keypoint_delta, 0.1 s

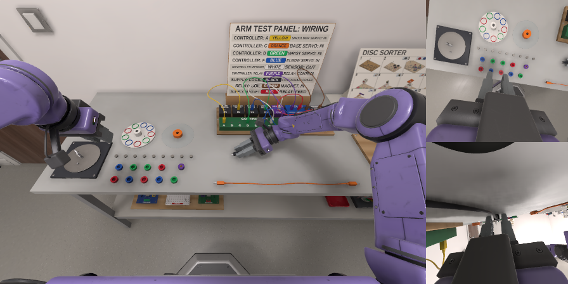R 105 578 407, -82 56 -13, 16 0 -99, 21. L -291 352 296, 0 93 37, 100 0 0, 21. Head 0 52. Camera 597, 0 78 62, 100 0 0

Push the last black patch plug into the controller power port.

R500501500503500480497500521 L500500500
